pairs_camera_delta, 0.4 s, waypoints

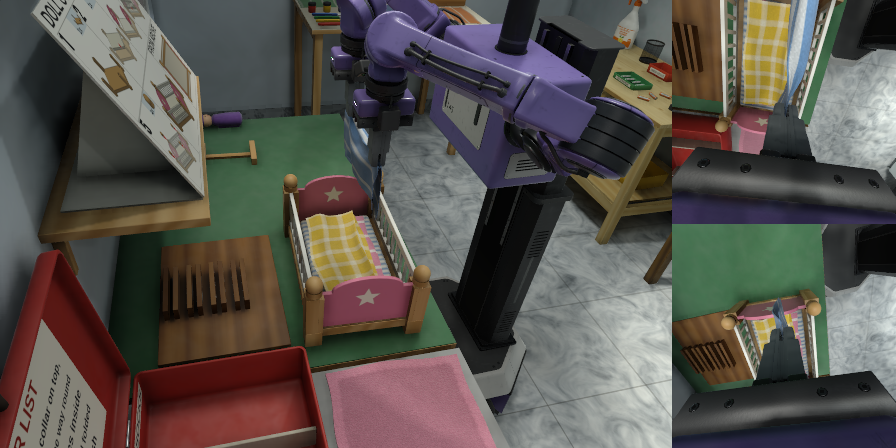R 35 -240 1060, -5 77 64, 98 -9 19, 3. L 73 -120 919, -5 77 64, 98 -9 19, 3. Base. Camera 793, 5 -77 -63

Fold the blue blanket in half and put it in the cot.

R: position x=+26 y=+37 z=-30 rotation rx=-0.2 ry=+0.0 rz=+0.0 grip=+2 | L: position x=+25 y=+37 z=-30 rotation rx=-0.2 ry=+0.1 rz=-0.1 grip=-3 | base forward=+0 left=+0 turn_left=+0.0
